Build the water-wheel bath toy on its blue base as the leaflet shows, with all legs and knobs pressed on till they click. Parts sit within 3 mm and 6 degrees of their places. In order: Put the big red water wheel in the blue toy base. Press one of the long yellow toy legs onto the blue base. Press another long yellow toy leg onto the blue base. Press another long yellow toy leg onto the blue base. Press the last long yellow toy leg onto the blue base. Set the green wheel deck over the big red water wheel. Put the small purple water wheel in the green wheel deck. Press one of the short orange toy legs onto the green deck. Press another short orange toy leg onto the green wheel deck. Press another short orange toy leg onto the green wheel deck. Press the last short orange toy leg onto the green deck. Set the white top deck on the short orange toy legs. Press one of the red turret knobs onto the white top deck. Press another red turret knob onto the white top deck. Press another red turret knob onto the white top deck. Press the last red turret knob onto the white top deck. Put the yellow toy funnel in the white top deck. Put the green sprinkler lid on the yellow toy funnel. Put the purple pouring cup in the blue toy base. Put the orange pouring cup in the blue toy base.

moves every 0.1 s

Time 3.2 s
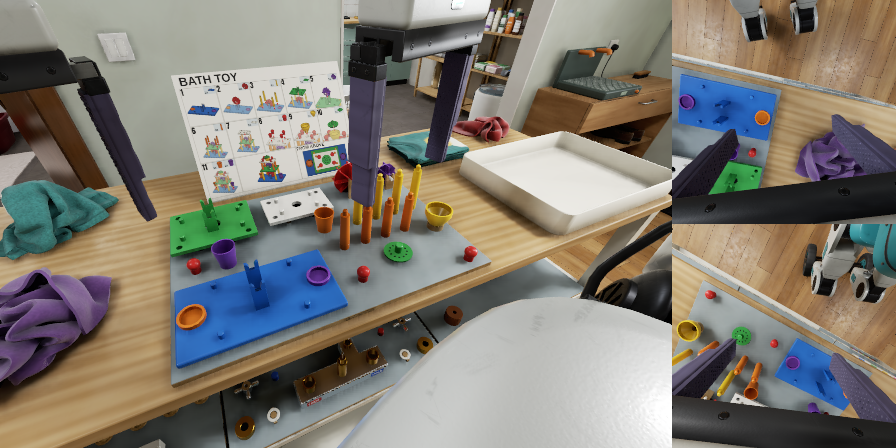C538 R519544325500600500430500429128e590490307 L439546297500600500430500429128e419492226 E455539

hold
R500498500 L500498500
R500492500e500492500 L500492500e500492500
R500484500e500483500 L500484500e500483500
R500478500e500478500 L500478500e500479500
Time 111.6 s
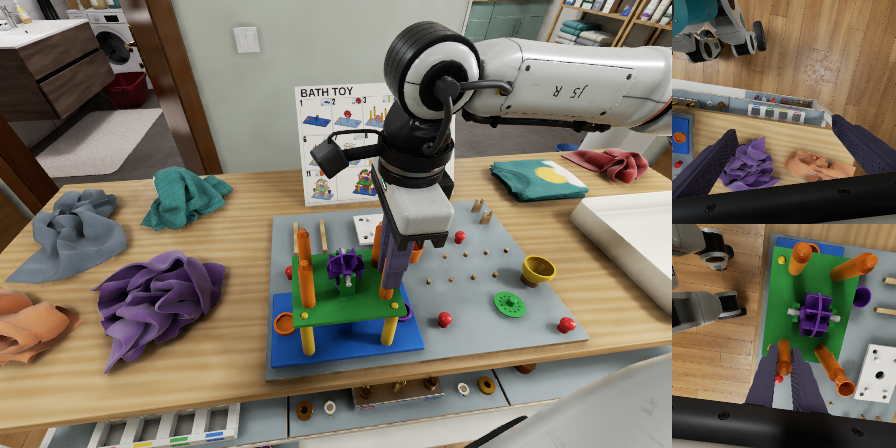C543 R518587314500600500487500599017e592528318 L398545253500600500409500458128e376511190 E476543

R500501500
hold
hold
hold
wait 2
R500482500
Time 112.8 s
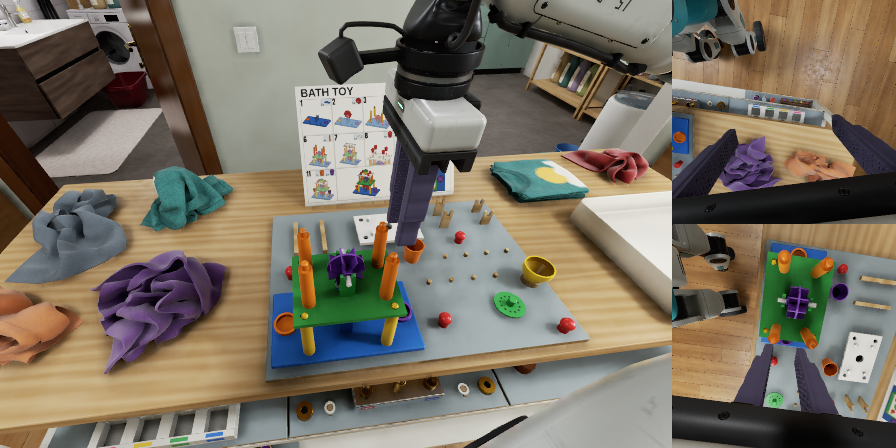C543 R521568320500600500487500599030e593521316 L398545253500600500409500458128e376511190 E476543

R515516533
R515528537
R512533538
R508534537501499500540
R505535537501500500540
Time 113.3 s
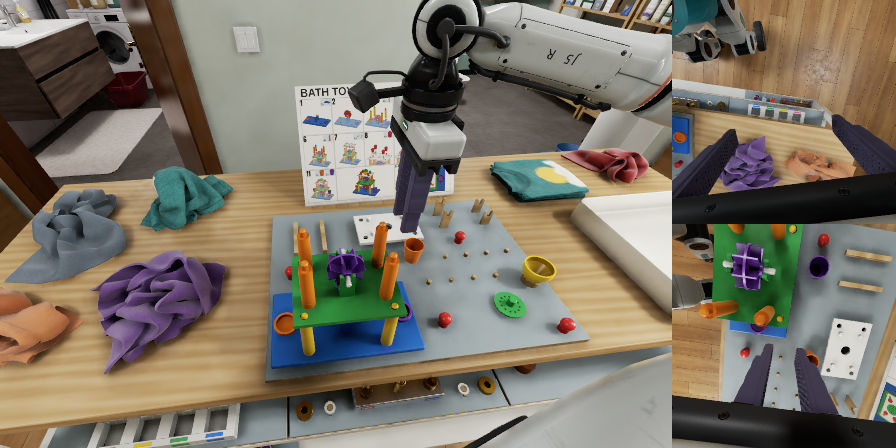C543 R527584340500600499486501599030e597529316 L398545253500600500409500458128e376511190 E476543

R504535538501500500540
R502535538501500500540
R500535539501500500540
R499533540502500500540e485507508
R499531541502500501538
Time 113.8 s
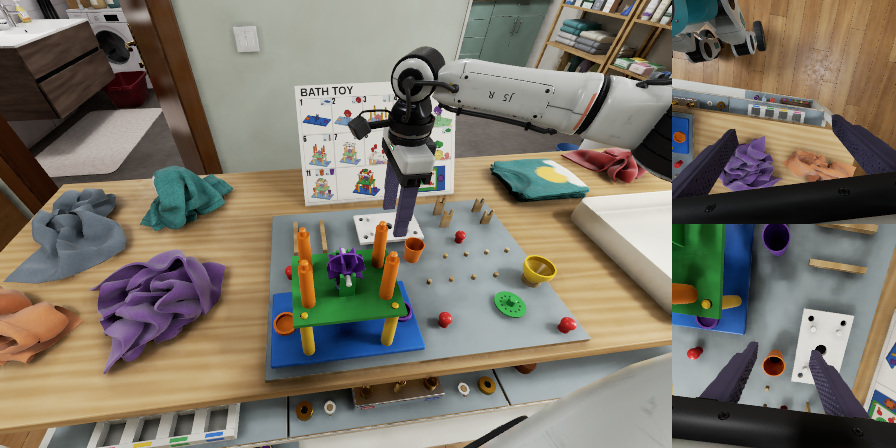C543 R528603362500600499487501599070e591534319 L398545253500600500409500458128e376511190 E476543

R499528541
R499528538
R499525529
R498520518
R498511509
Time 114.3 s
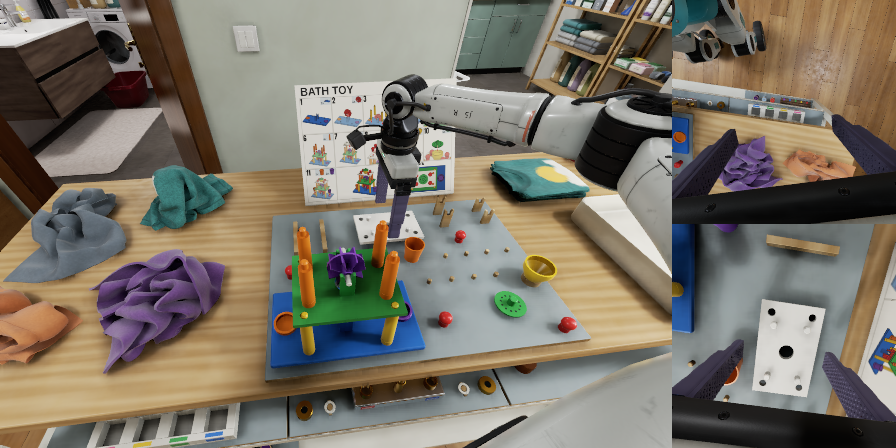C543 R528615377500600500486500599108e580540323 L398544253500600500409500458128e376511190 E476543

R499504503
hold
R500500500
R500502500
R500512501
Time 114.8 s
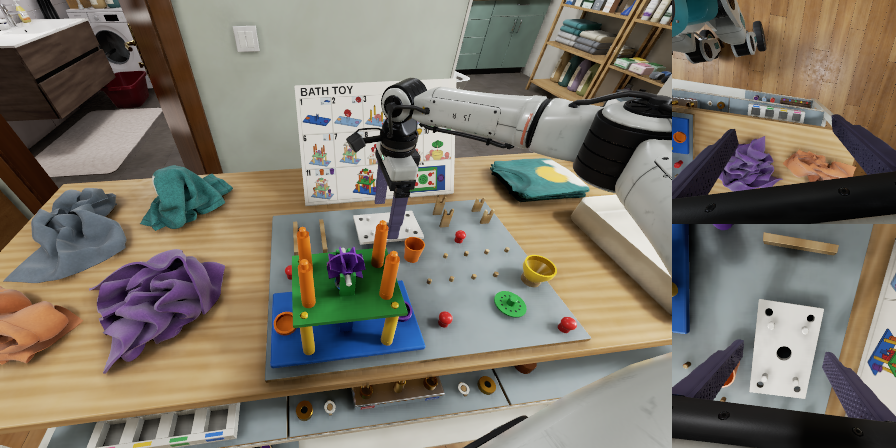C543 R527617377500600501486499599108e580541324 L398544253500600500409500458128e376511190 E476543

R500522501
R500524501
R500519501
R500510500
R500503500500500500500
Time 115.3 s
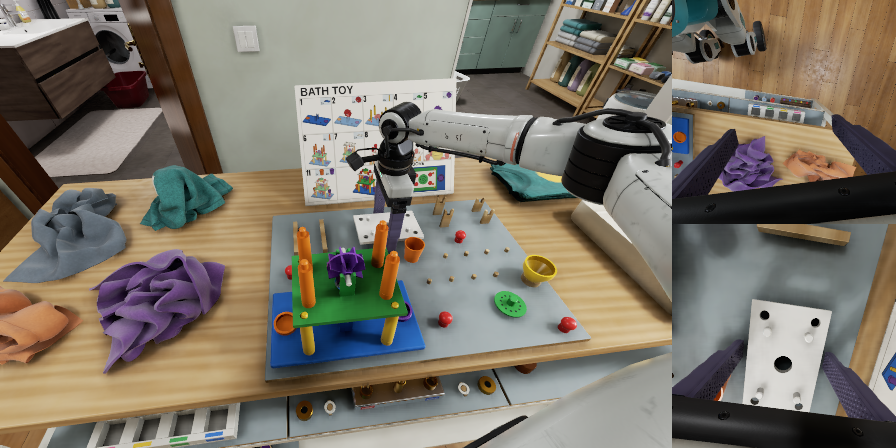C543 R528626378500600500486500599108e578545324 L398544253500600500409500458128e376511190 E476543

hold
R501500500500500500460
R500500500500500500460
R500500500500500500460
hold
R500500500500500500460
R500500500500500500490
R500500500500500500490
R500500500500500500490
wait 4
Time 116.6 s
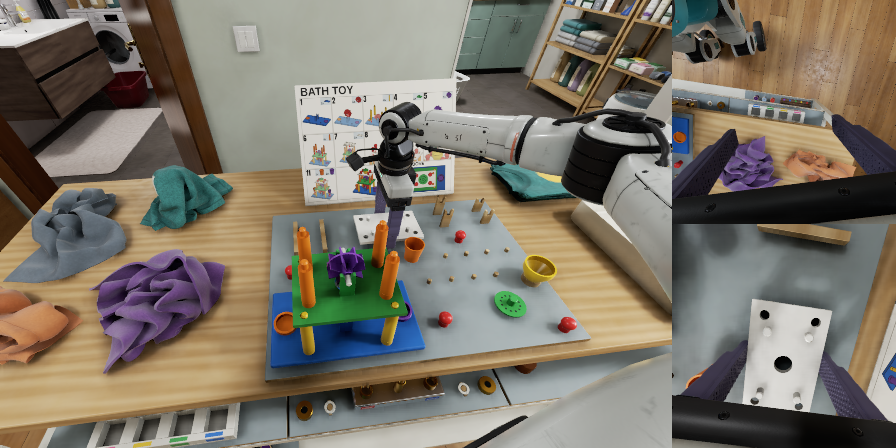C543 R528626378500600500486500599092e578545324 L398544253500600500409500458128e376511190 E476543

R500484500
R499468498
R496459493
R492457486
R487461477
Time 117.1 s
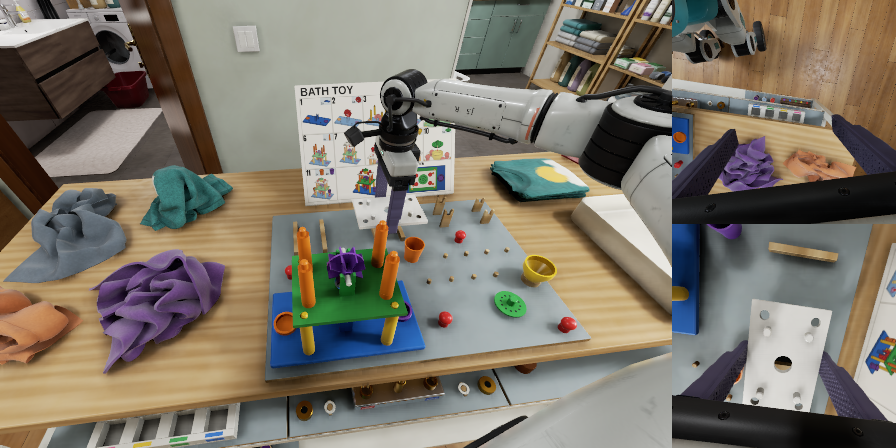C543 R526610375500600501486499599092e581538323 L398544253500600500409500458128e376511190 E476543

R482466470
R480469467
R480469468e498484500
R480466471
R480463475
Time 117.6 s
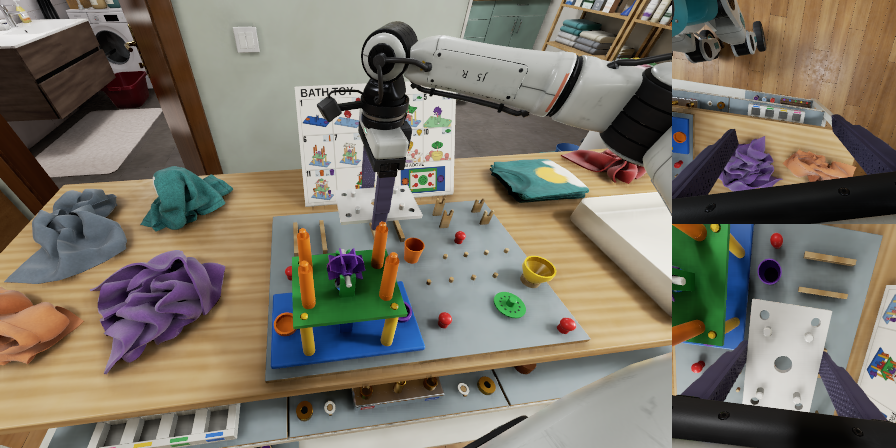C543 R515592358500600501486499599092e582531323 L398545253500600500409500458128e376511190 E476543

R481461478
R482460478
R484465472
R485473464
R487482458
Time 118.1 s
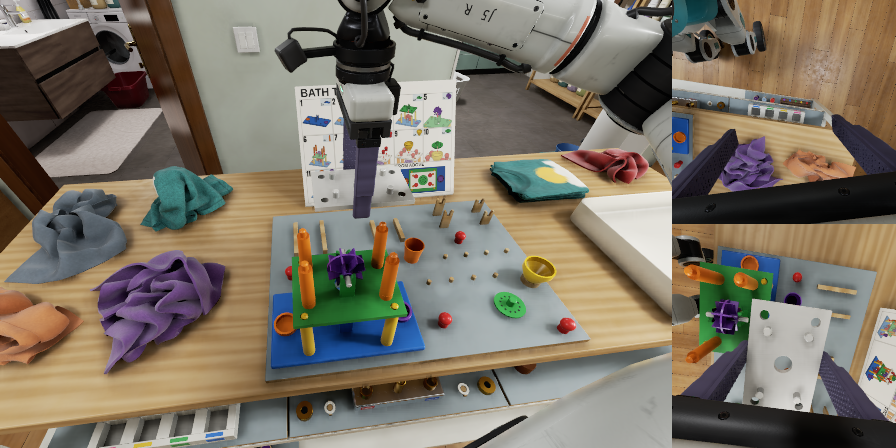C543 R506572342500600501486499599092e577522323 L398545253500600500409500458128e376511190 E476543

R489490454
R490497454e496492499
R492502458e496493499
R495509472
R497515486
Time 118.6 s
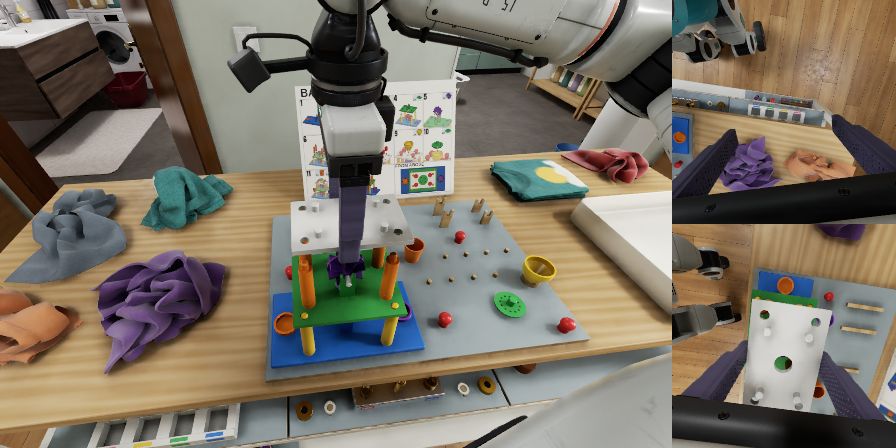C543 R502571320500600501486499599092e575519323 L398545253500600500409500458128e376511190 E476543

R499511495
hold
R500500500
hold
hold
R499502501
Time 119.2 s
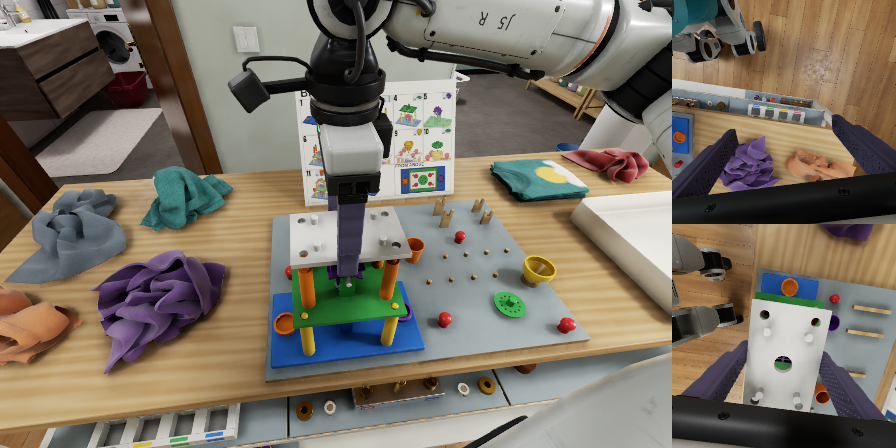C543 R501574319500600500486500599092e575520323 L398545253500600500409500458128e376511190 E476543

R499505501
R500506500
R500507500
R500507500
R500507500
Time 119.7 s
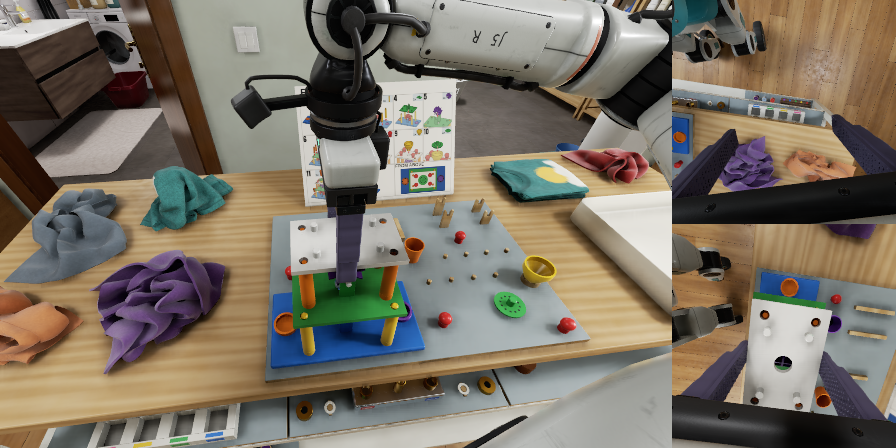C543 R501578319500600500486500599092e575522323 L398545253500600500409500458128e376511190 E476543

R500507500
R500507500
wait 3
R500502500500500500512
R500501500
hold
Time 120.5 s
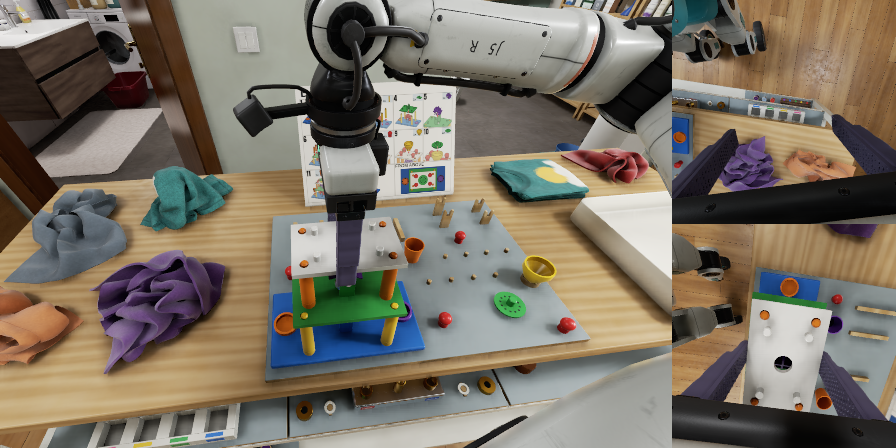C543 R501579319500600500486500599092e575523323 L398545253500600500409500458128e376511190 E476543

hold
hold
hold
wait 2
R500484500
R499470502500502500460
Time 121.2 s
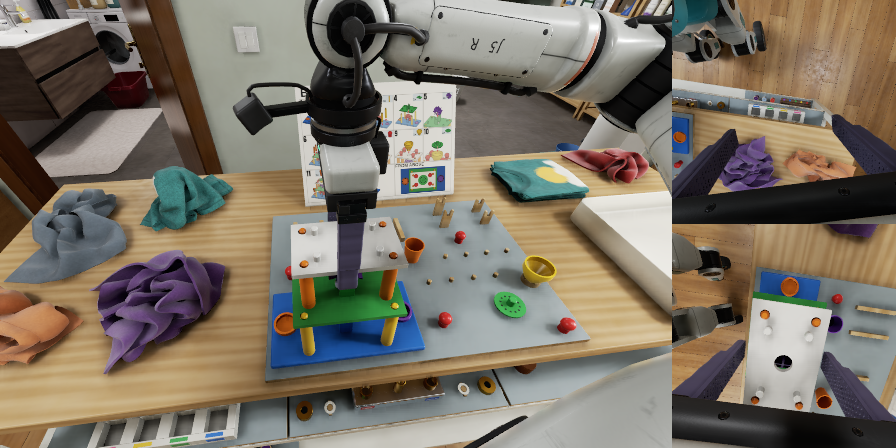C543 R501579319500600500486500599104e575522323 L398545253500600500409500458128e376511190 E476543

R491471509500506500460
R482480518500509499460
R474489527500511499500
R469498533500513500460
R468507534501514501472
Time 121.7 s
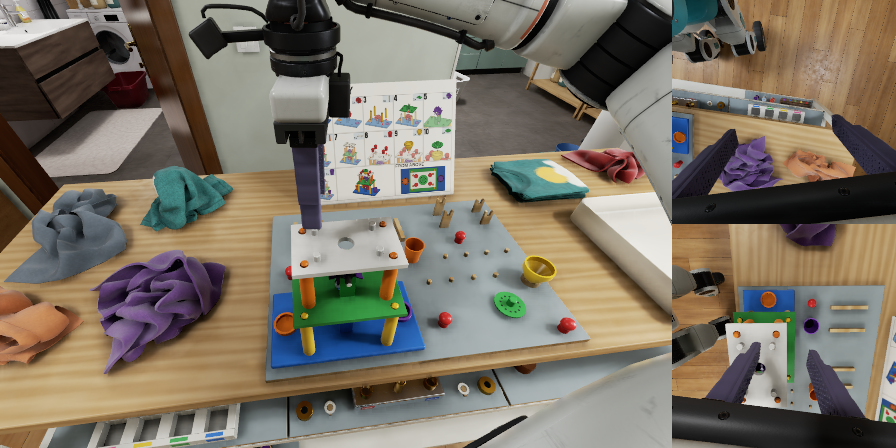C543 R490567330501600499504501600064e562517324 L398545253500600500409500458128e376511190 E476543

R469515533501514501500e468503502
R473526529501514500500e473507501
R478536523501514500500
R486543515501514501500
R493548508501514501500
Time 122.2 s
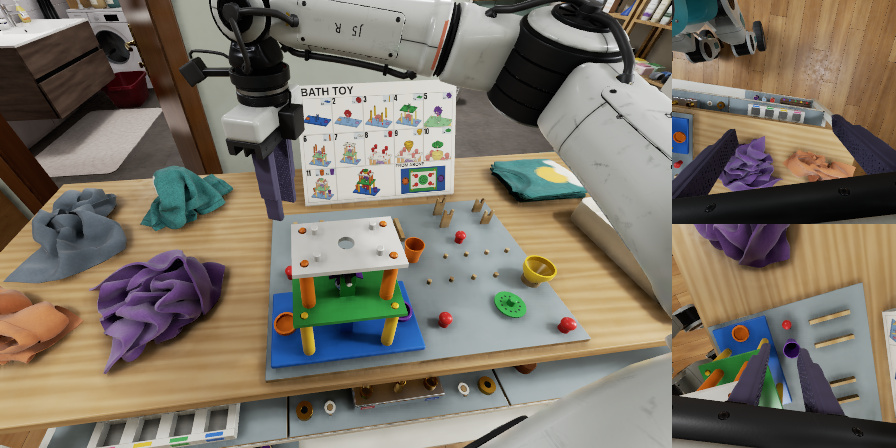C543 R477583344501600499531501595038e549523325 L398545253500600500409500458128e376511190 E476543

R497550504501514501500
R498549501501514501500
R500547500501513500500
R500544500501512500500
R500535500500510500500
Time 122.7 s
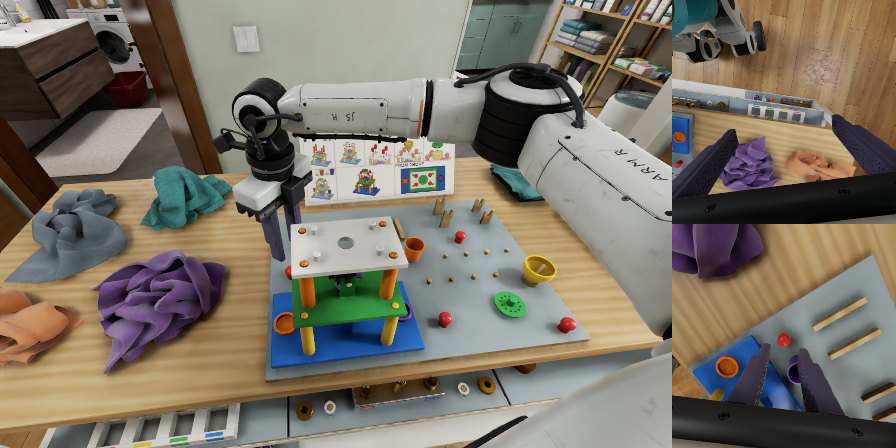C543 R476609345501600500555500584038e548535326 L398545253500600500409500458128e376511190 E476543

R500525500500507501500
R500514500500504501500
hold
hold
hold
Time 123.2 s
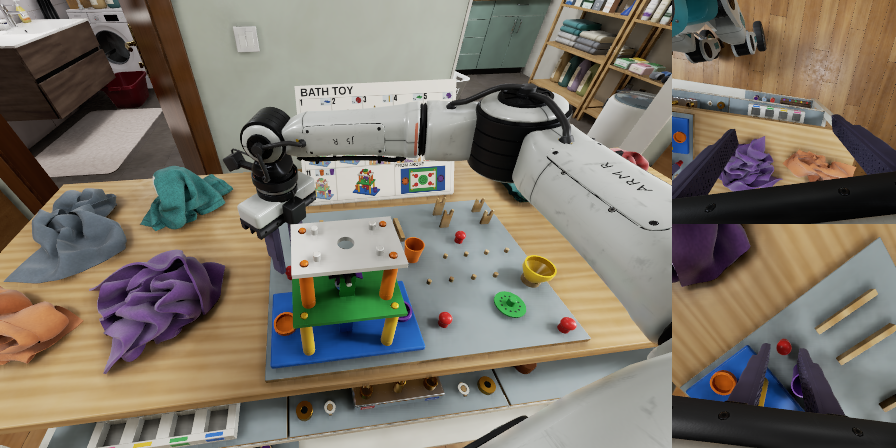C543 R476616344500600499560501580038e548539326 L398545253500600500409500458128e376511190 E476543

R500511500501500500500
R500521500
R500522500
R500517501
R499510500
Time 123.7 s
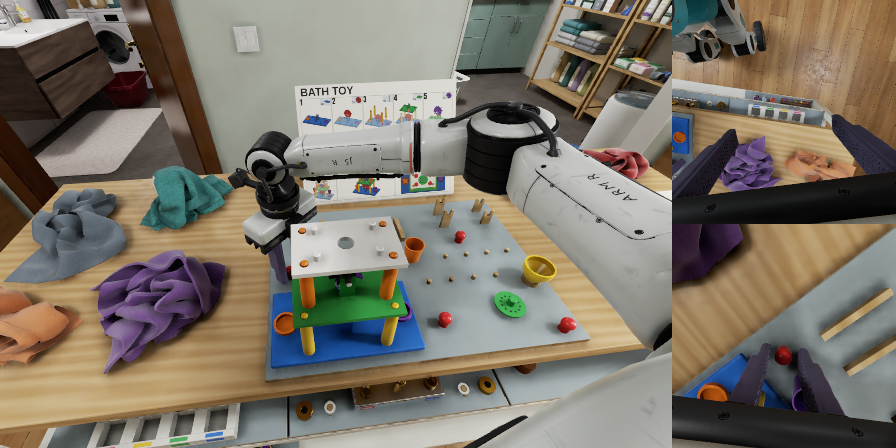C543 R476625345500600500561500580038e547543326 L398545253500600500409500458128e376511190 E476543

hold
hold
R501500500500500500462
hold
hold
hold
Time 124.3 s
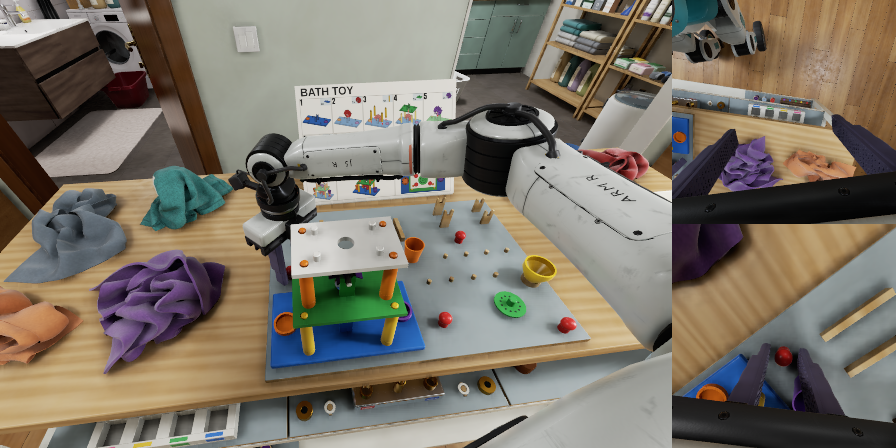C543 R476626345500600500560500580038e547543326 L398545253500600500409500458128e376511190 E476543

hold
hold
hold
hold
R500484500500497500500
R500466500500494500500
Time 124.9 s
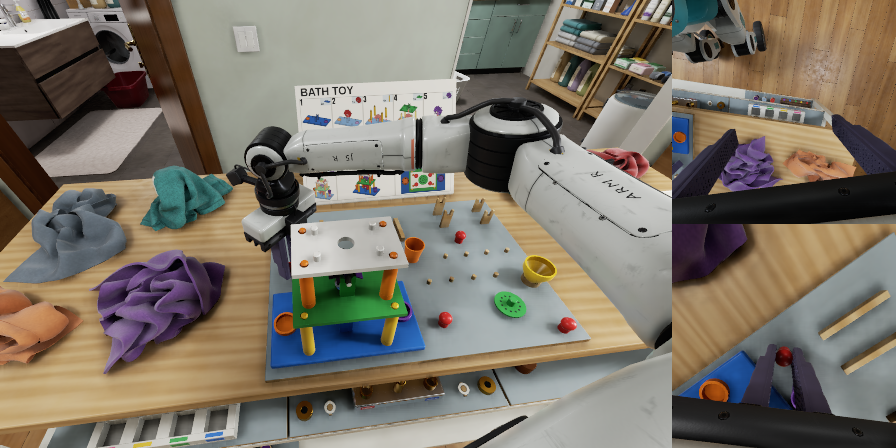C543 R476621345500600500558500582022e548542326 L398545253500600500409500458128e376511190 E476543

R500455500500490500500
R500451500500486499500
R500449499500484499500
R500449498500484500500
R503450496499485500500e502474497
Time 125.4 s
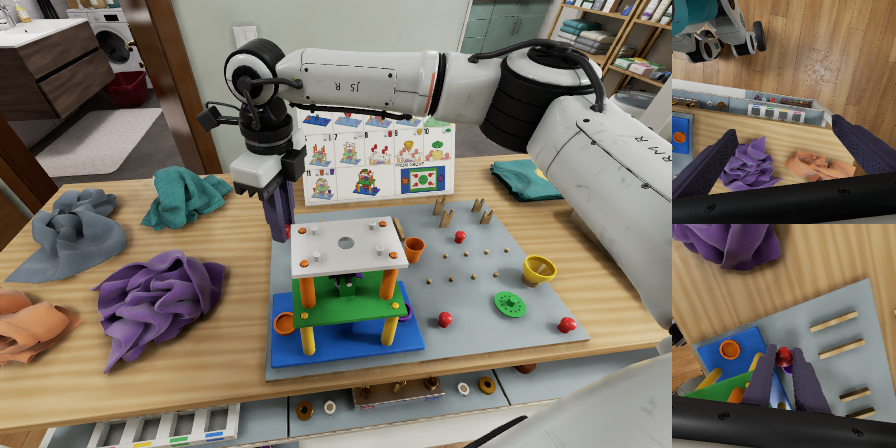C543 R476593344499600501533499594022e549529326 L398545253500600500409500458128e376511190 E476543

R506451492499485499500
R510453487500484499500
R514456481500484500500
R519461475499485500500
R522467470499485499500
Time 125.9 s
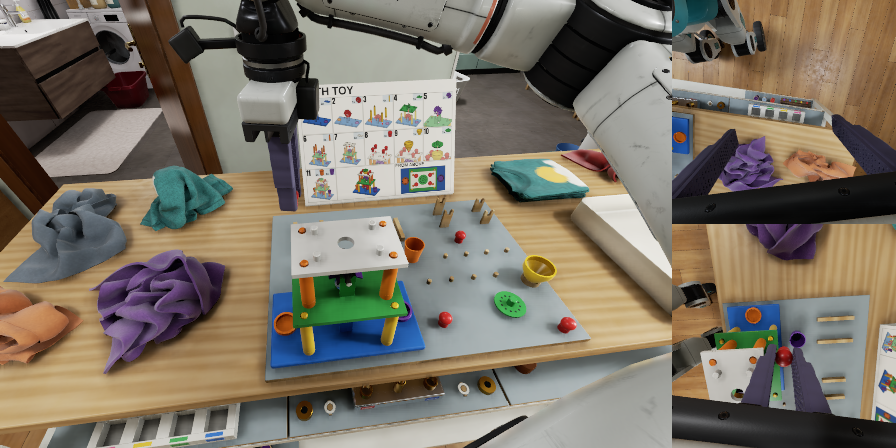C543 R484569334499600501504499600022e556517324 L398545253500600500409500458128e376511190 E476543

R523477469500486499500
R521488472500488499500
R514503481499492499500
R506514491498495499500
R502513497
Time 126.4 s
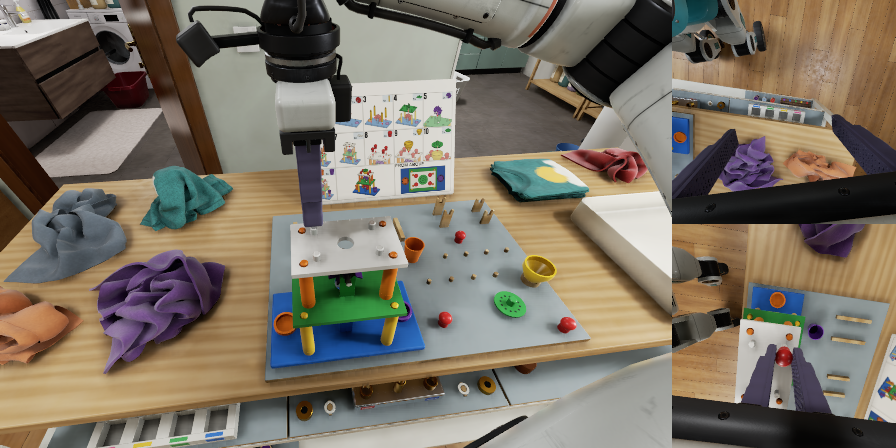C543 R492566324500600501487499599022e564516323 L398545253500600500409500458128e376511190 E476543

hold
hold
hold
R499503501
R499505501
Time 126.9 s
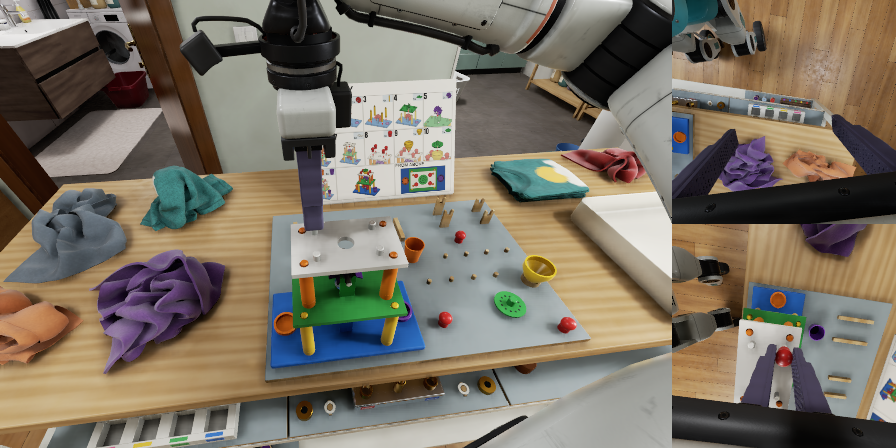C543 R492568324500600500486500599022e565517324 L398545253500600500409500458128e376511190 E476543

R499507500
R500508500
R500508500
R500509500
R500509500
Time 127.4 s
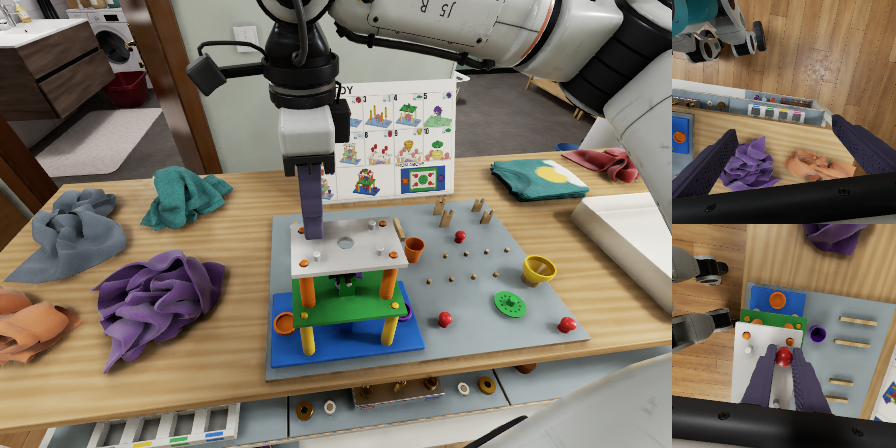C543 R492572324500600500486500599022e565519324 L398545253500600500409500458128e376511190 E476543

R500509500
R500510500
hold
hold
R500505500500499500511
R500501500
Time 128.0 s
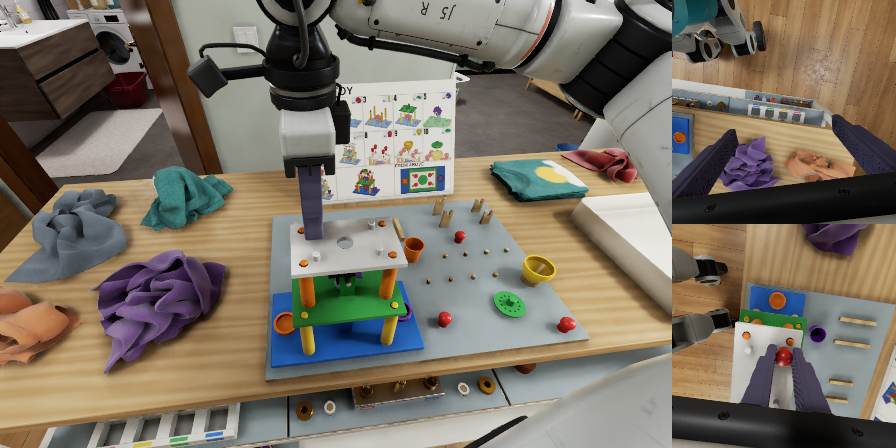C543 R492573324500600500486500599022e565519324 L398545253500600500409500458128e376511190 E476543

R500500500
hold
hold
hold
hold
hold
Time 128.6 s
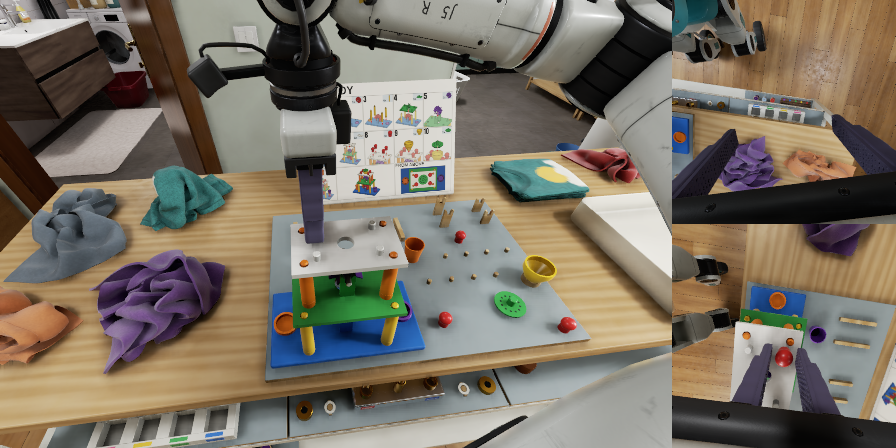C543 R492573323500600500486500599033e565519324 L398545253500600500409500458128e376511190 E476543

R501485500
R503472500500499500500e500484496
R514477498500497500500
R528489497500495500500e527492493
R540500497500494500500e540497490
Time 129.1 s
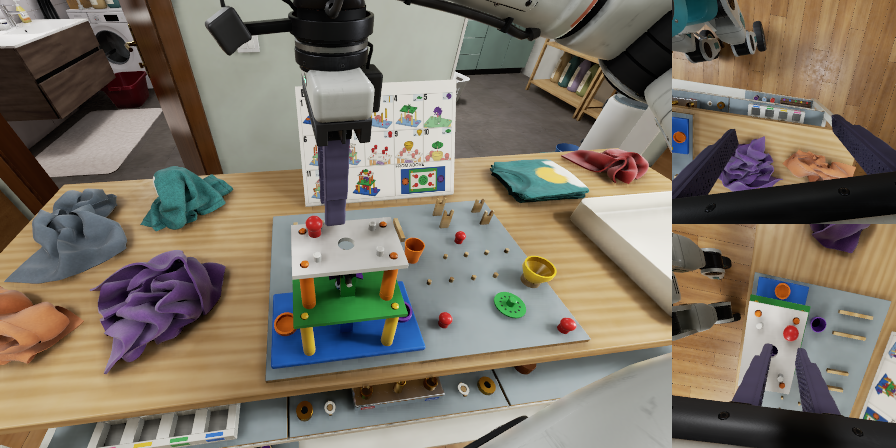C543 R498564323500600501481499598033e571515322 L398545253500600500409500458128e376511190 E476543

R547509495499493499500e546507489
R549513495499492499500e546513487
R548515495500492499500
R548516495500492499500
R548517496499492499500
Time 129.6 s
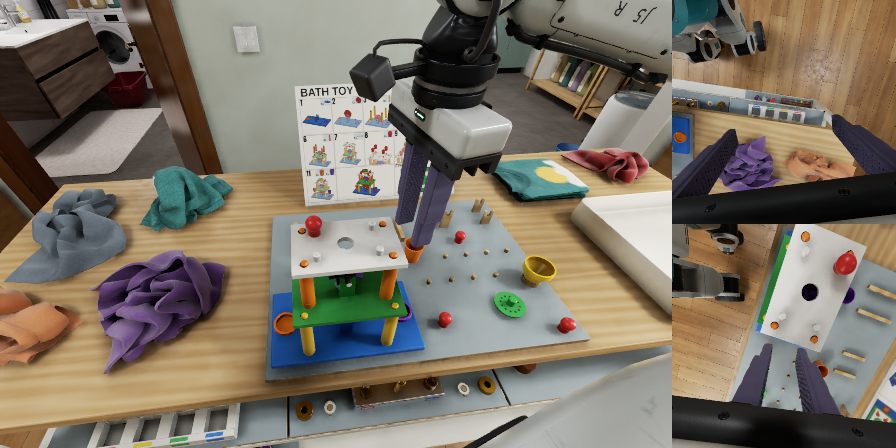C543 R527572320500600501465499594033e597522314 L398545253500600500409500458128e376511190 E476543

R545521496499492500500
R541527496500492500500
R534535497500492499500
R527541497500492499505
R518545498500492499500
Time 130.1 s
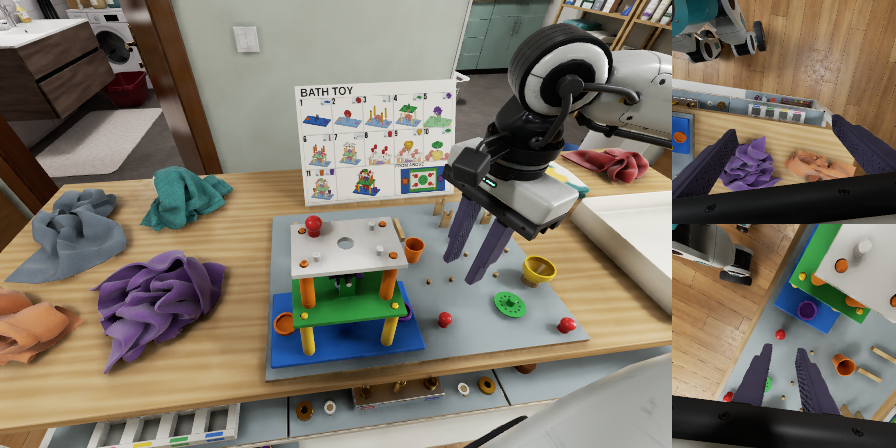C543 R547590319499600500451499587033e617533299 L398545253500600500409500458128e376511190 E476543

R510548499500492499500
R504548500500492500500
R501545501500493500500
R500537500500494500500
R500526500500496500500
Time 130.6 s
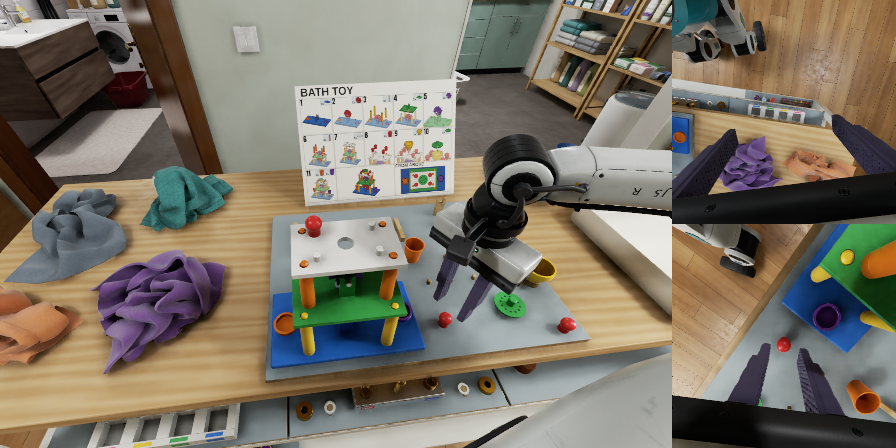C543 R548613319500600500440500580038e619539296 L398545253500600500409500458128e376511190 E476543

R500513500
R500504500
hold
hold
R499511500501499500500
R499521500
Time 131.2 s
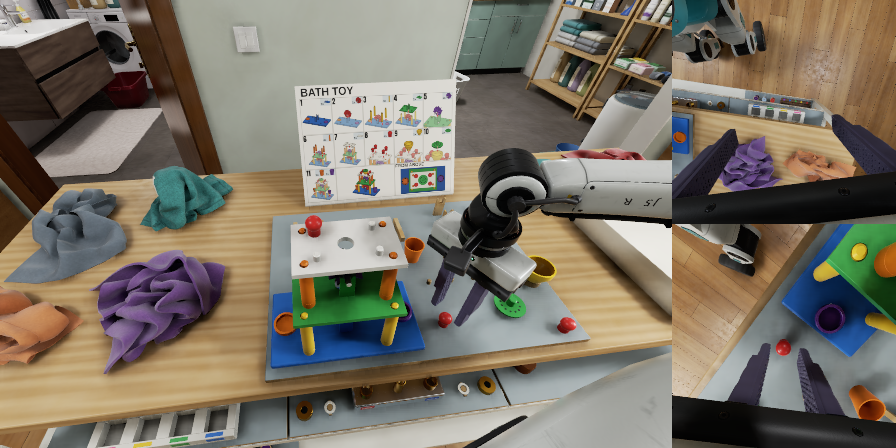C543 R548618319500600500439500579038e619540296 L398545253500600500409500458128e376511190 E476543

R500522500e499500504
R500517500500500501500
R500509500
hold
hold
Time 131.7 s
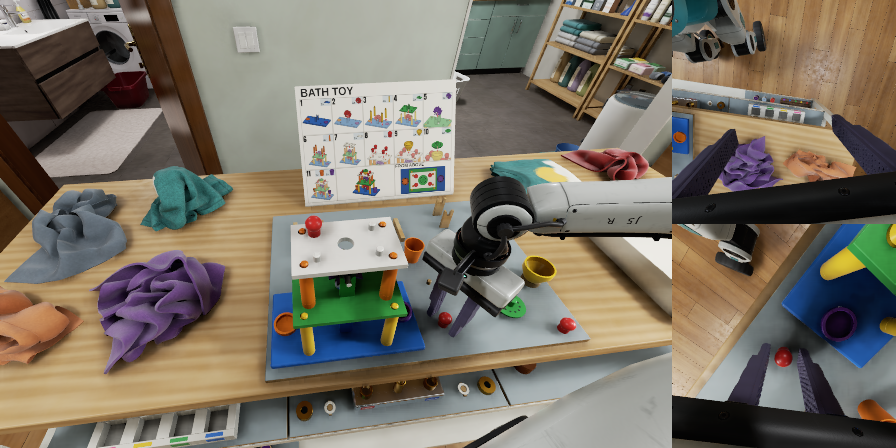C543 R548626319499600500438499579038e618540297 L398545253500600500409500458128e376511190 E476543

R500500500500500500462
hold
hold
hold
hold
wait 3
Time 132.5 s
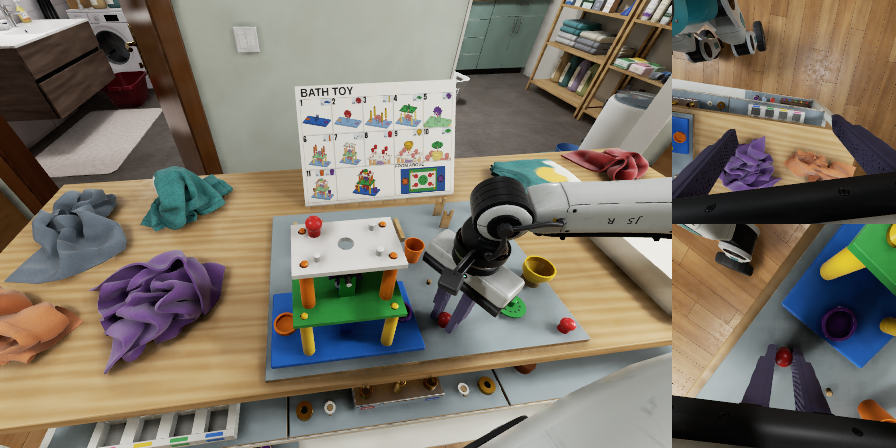C543 R548626319499600500438499579021e618540297 L398545253500600500409500458128e376511190 E476543

R500483500500501500500
R500465500500503500500
R500455500500505500500
R500451500499507499500
R499448500499508499500
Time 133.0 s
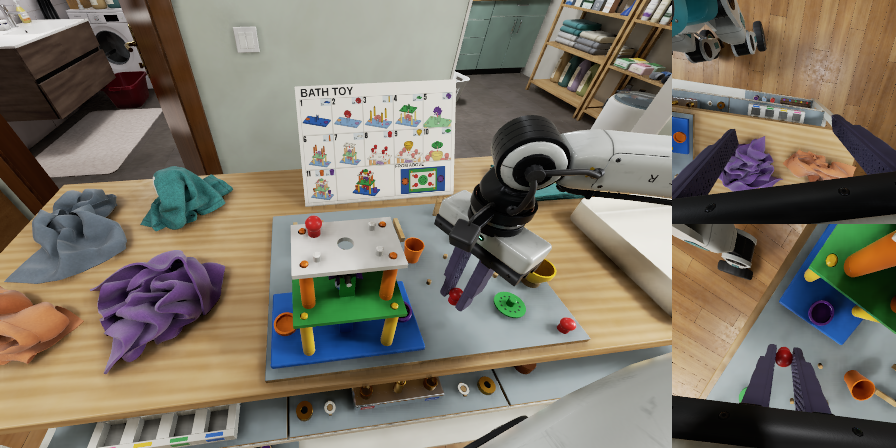C543 R548607319499600501445499583021e620538295 L398545253500600500409500458128e376511190 E476543

R496448499500508500500
R491449498500508500500
R484451498499508499500e483482520
R474456498499508499500
R466461496499508500500
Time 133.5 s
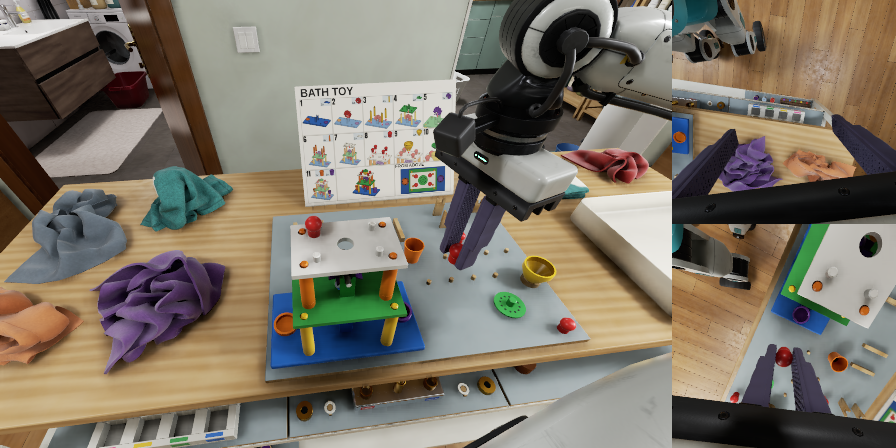C543 R539578317500600500459500591021e613530303 L398545253500600500409500458128e376511190 E476543

R459468495500508500500
R454474495500508500500
R452479495500508501500e456477523
R452480495500507501500e456475517
R452482494500507501500
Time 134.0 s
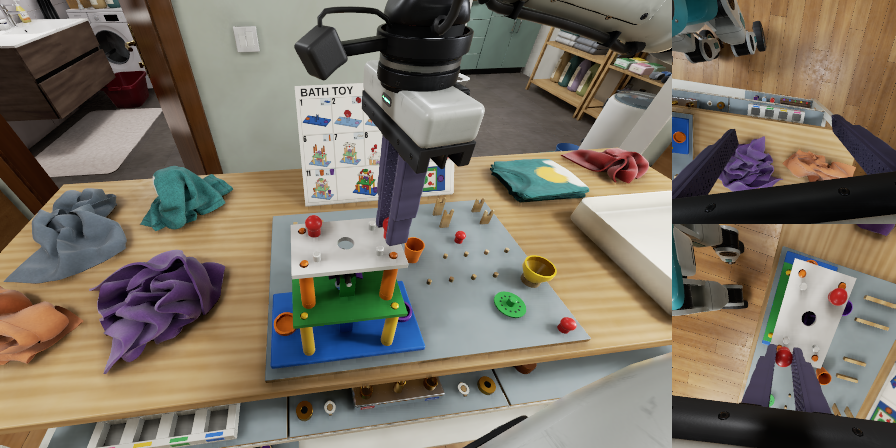C543 R514564314501600500474500596021e588516317 L398545253500600500409500458128e376511190 E476543

R451485494500508501500
R454494495500507501500
R460504496500506501500
R475515497500505501500
R489520499500503501500
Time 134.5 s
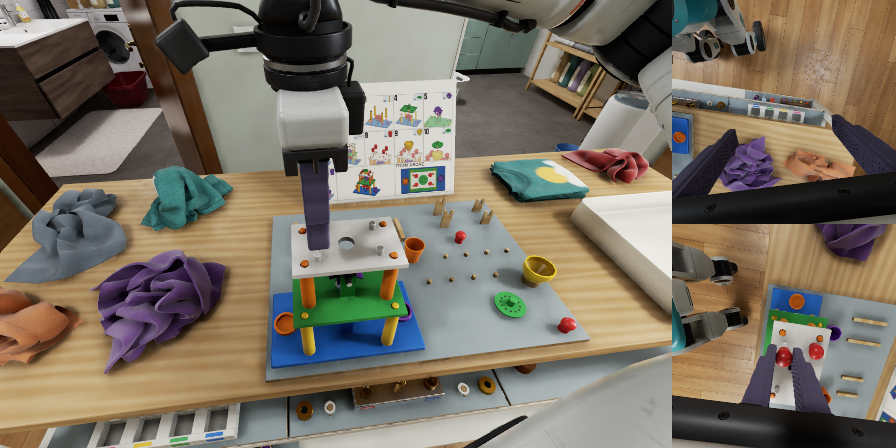C543 R494564312501600500485501599021e567511321 L398545253500600500409500458128e376511190 E476543

R497514500
hold
hold
hold
R501502500
R500505500
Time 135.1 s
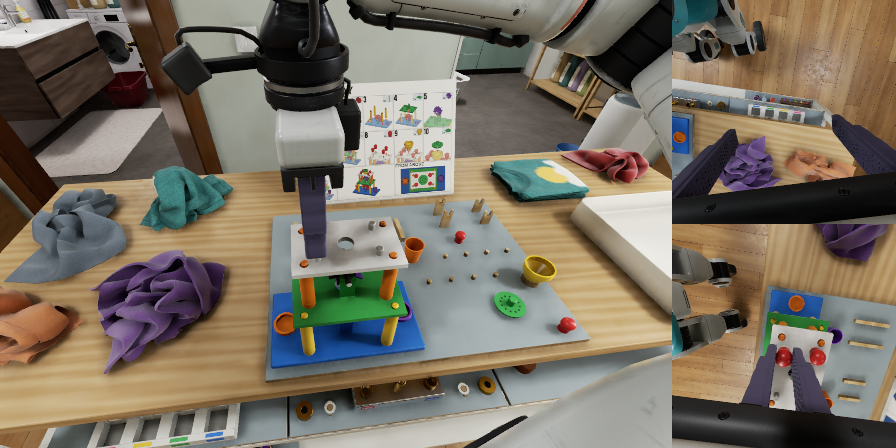C543 R493568312500600500486500599021e567513322 L398545253500600500409500458128e376511190 E476543

R500507500
R500508500
R500509500
R500509500
R500509500e501500500
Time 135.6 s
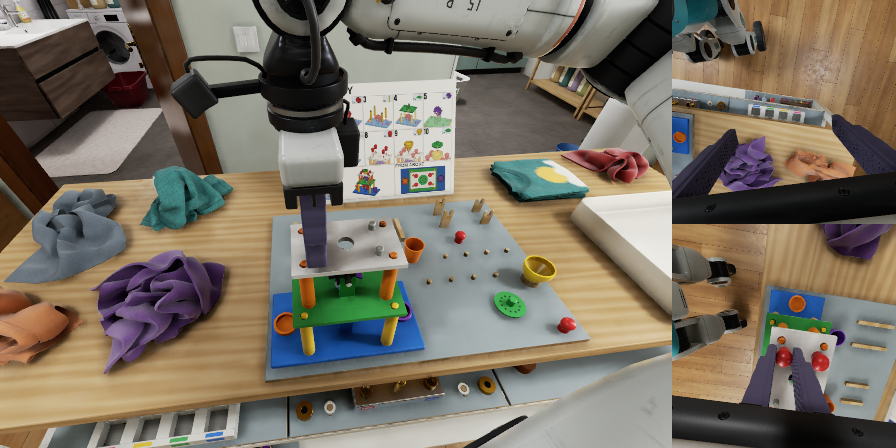C543 R493572312500600500486500599021e567515323 L398545253500600500409500458128e376511190 E476543

R500508500
R500509500
hold
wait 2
R500504500500500500512
R500500500
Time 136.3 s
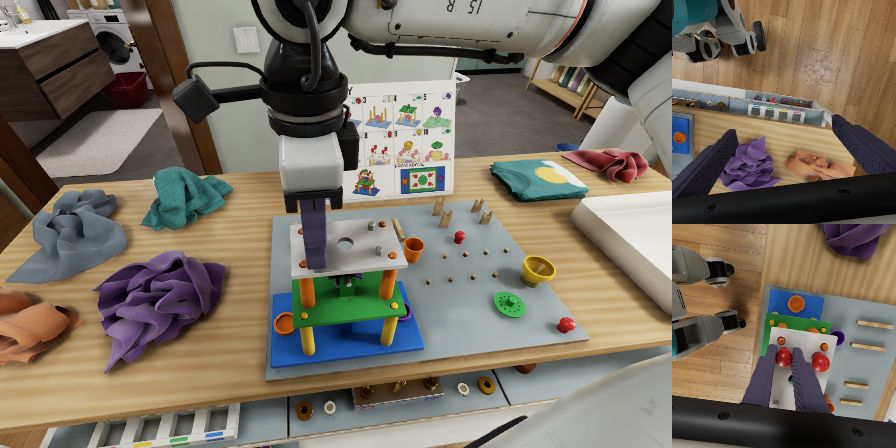C543 R493573312500600500486499599021e567514323 L398545253500600500409500458128e375511190 E476543

R500499500
hold
hold
hold
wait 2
R501485501
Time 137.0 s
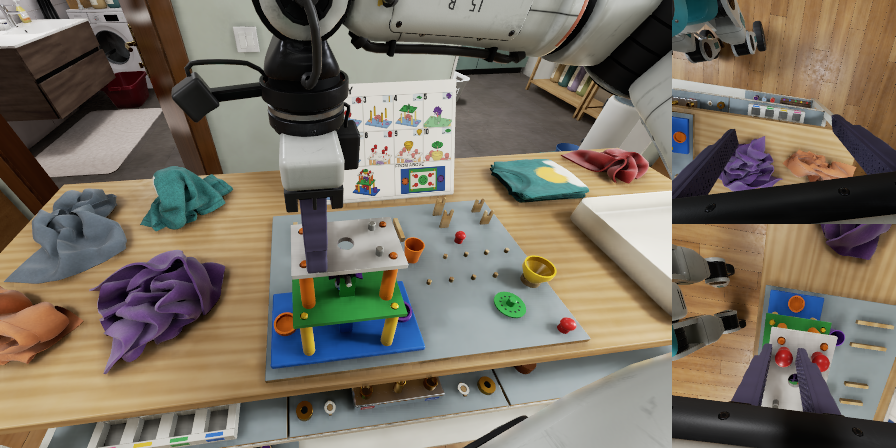C543 R493573312500600500486500599033e567514322 L398545253500600500409500458128e376511190 E476543

R503472502
R512476509
R523487519
R533497526
R538504530
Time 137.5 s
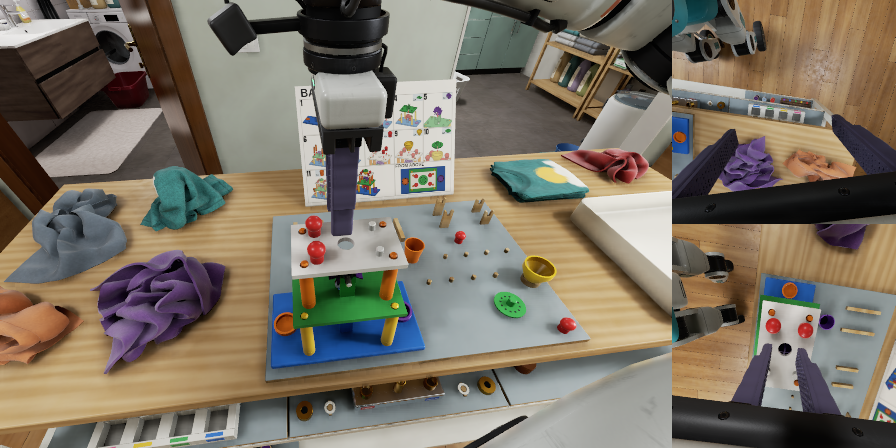C543 R500563318499600500486500599033e576513320 L398545253500600500409500458128e376511190 E476543

R539509531
R539513530500501499500e532513491
R538518528e530513490
R537522526e528516490
R536527524e526517489
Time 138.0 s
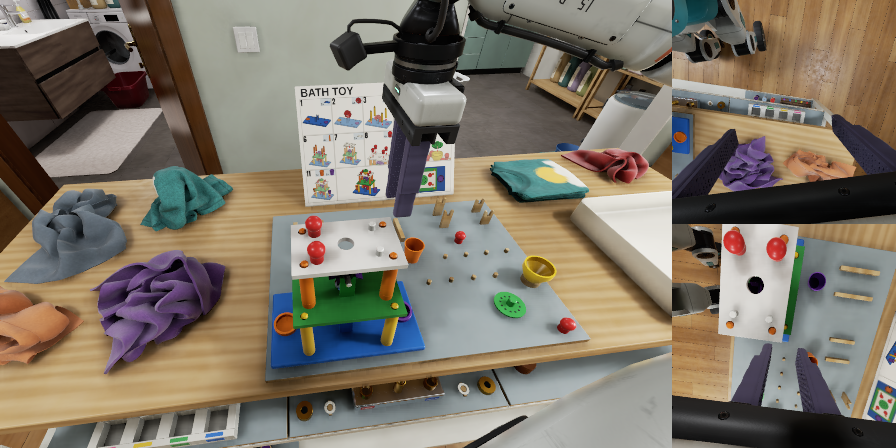C543 R524572336499600500487500599033e594522316 L398545253500600500409500458128e376511190 E476543

R534530522
R532532521
R532533520
R532533521
R533531523
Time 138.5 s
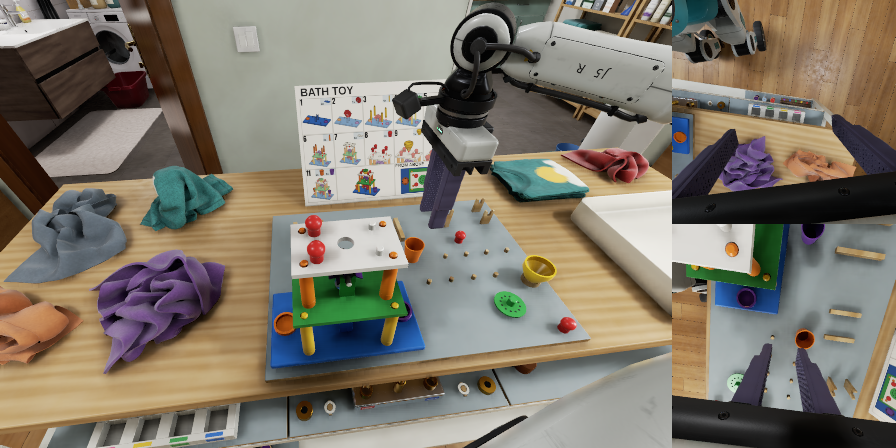C543 R542589348500600500487500599033e606531309 L398545253500600500409500458128e376511190 E476543

R533529524
R534527526500500499505
R534525528
R533523529501500500500
R532524528e501504499
